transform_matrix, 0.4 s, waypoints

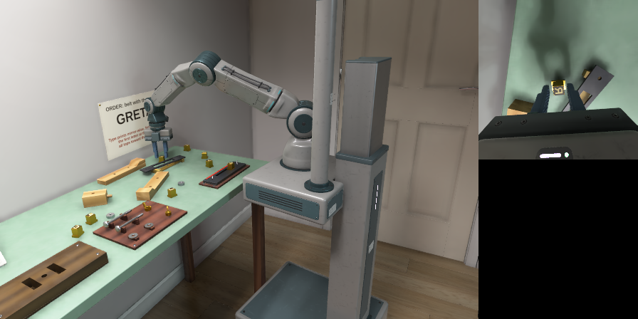R 681 140 34, 0 0 -100, -85 -52 0, 32. Base. Camera -496 1050 545, 59 -73 -35, -79 -62 -4
matrix: 0.522 -0.853 -0.003 0.681 -0.853 -0.522 -0.004 0.140 0.002 0.005 -1.000 0.034; gripper: 0.032
base: 0.000 0.000 0.000

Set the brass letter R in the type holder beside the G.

matrix: 0.513 -0.859 -0.003 0.681 -0.859 -0.513 -0.007 0.140 0.004 0.006 -1.000 0.025
